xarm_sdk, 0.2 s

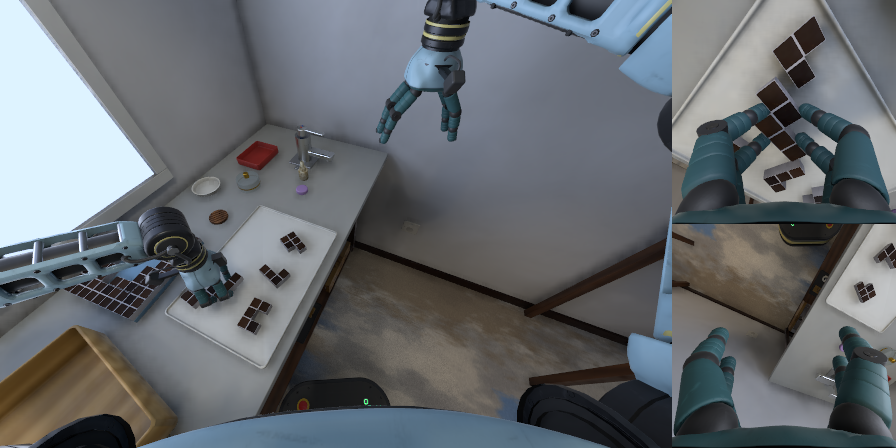R 540 -182 1135, 0 0 -100, 0 100 0, 112, tips 19 -66 131, 19 66 131, -19 66 131, -19 -66 131. L 368 262 844, 0 0 -100, 95 33 0, 28, tips 19 22 130, 19 -22 130, -19 -22 130, -19 21 130. Base. Camera 130 -3 1367, 62 -3 -78, -5 -100 0
right.set_servo_cartesian([539.5, -182.0, 1134.7, -179.9, -0.1, 179.9])
right.set_gripper_position(850)
right.move_thumb(18.6, -65.8, 131.2)
right.move_index(18.6, 65.7, 131.2)
right.move_middle(-18.6, 65.7, 131.2)
right.move_ring(-18.6, -65.7, 131.2)
left.set_servo_cartesian([367.7, 261.7, 844.4, 179.8, 0.1, 109.1])
left.set_gripper_position(216)
left.move_thumb(18.7, 22.5, 129.9)
left.move_index(18.6, -22.1, 130.1)
left.move_middle(-18.6, -21.9, 130.5)
left.move_ring(-18.6, 20.8, 130.1)
base.move(0.0, 0.0, 0.0)

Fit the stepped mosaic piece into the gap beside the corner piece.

right.set_servo_cartesian([539.2, -182.0, 1134.9, -180.0, 0.0, 179.9])
left.set_servo_cartesian([375.9, 286.7, 870.9, 179.9, 0.1, 89.1])
left.set_gripper_position(103)
left.move_thumb(18.6, 15.9, 128.0)
left.move_index(18.6, -12.1, 127.1)
left.move_middle(-18.6, -9.9, 126.5)
left.move_ring(-18.6, 11.8, 127.1)
